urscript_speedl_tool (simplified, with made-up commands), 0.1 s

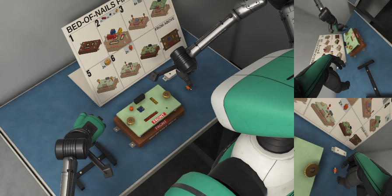R 125 1100 911, 37 93 -4, -25 13 96, 17, tips 15 25 125, 16 69 126, 6 44 74, -10 40 66, -22 39 59. L -183 1015 630, -33 90 29, -55 7 -83, 46, tips 15 -17 124, 24 -78 126, 6 -78 126, -10 -40 66, -22 -39 60. Camera 1156, -1 80 61, 100 1 0

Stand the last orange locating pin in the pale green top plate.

right: speedl(in_tool([0.004, -0.001, 0.004, 0.02, -0.26, -0.64]), a=5)
right: rq_move(211)
right: set_thumb([0.000, 0.000, 0.000])
right: set_index([0.000, 0.000, 0.000])
right: set_middle([0.000, 0.000, 0.000])
right: set_ring([0.000, 0.000, 0.000])
right: set_little([0.000, 0.000, 0.000])
left: speedl(in_tool([0.000, 0.000, 0.000, 0.00, 0.00, 0.00]), a=5)
left: rq_move(132)
left: set_thumb([0.000, 0.000, 0.000])
left: set_index([0.000, 0.000, 0.000])
left: set_middle([0.000, 0.000, 0.000])
left: set_ring([0.000, 0.000, 0.000])
left: set_little([0.000, 0.000, 0.000])
